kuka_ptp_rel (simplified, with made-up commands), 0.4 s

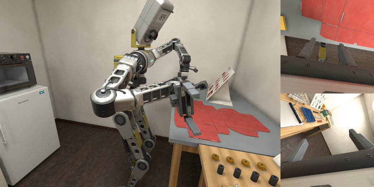R joints -11 70 3 135 -18 -115 7, 338 -528 252, 29 -95 -8, -19 -14 97, 110. L joints 125 46 -129 130 -77 63 -106, 332 162 135, 0 -6 -100, 2 -100 6, 60. Torso joints 436. Base. Camera 279 -882 418, -25 91 -32, 96 27 2

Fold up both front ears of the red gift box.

R: PTP_REL {A1 -1.83, A2 1.07, A3 -1.84, A4 0.36, A5 1.36, A6 -0.47, A7 2.50}
L: PTP_REL {A1 -0.05, A2 -0.02, A3 -0.03, A4 -0.01, A5 -0.05, A6 -0.04, A7 0.01}
